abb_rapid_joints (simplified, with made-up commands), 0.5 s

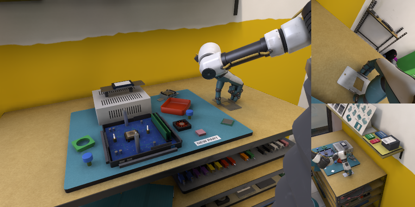R joints -16 52 79 30 -94 139, 172 -649 19, 0 0 -100, -81 -59 0, 58, tips 15 9 124, 24 82 125, 7 82 126, -10 42 56, -22 42 51. Torso joints 455. Base. Camera 233 118 356, 28 -86 -42, -96 -27 -7
MoveAbsJ [-16.4,52.5,78.7,29.6,-94.1,138.6], v10, fine, tool0;
g_MoveTo 58.1;
Set_thumb [14.9,9.3,124.3];
Set_index [24.1,82.4,125.3];
Set_middle [6.6,82.3,125.7];
Set_ring [-9.9,41.6,56.2];
Set_little [-21.9,41.9,51.0];
Set_torso [454.7];
Set_base [0.0,0.0,0.0];

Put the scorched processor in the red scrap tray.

MoveAbsJ [-19.9,56.7,83.1,34.6,-95.0,141.7], v40, fine, tool0;
g_MoveTo 60.2;
Set_thumb [15.0,8.8,124.2];
Set_index [24.2,84.2,125.4];
Set_middle [6.7,84.0,125.9];
Set_ring [-9.9,40.2,63.7];
Set_little [-22.1,40.0,56.7];
Set_base [-0.1,0.0,0.0];
